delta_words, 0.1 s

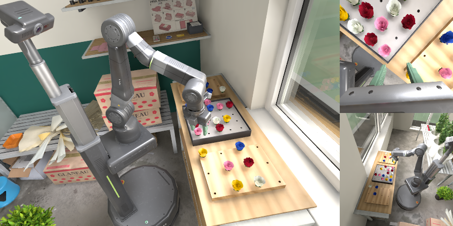R 57 619 637, 7 99 9, 79 0 -61, 52. Base. Camera 751, -8 62 78, 99 12 0

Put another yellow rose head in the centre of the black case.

R right 4 down 6 near 50 tipaway 0 B500500500
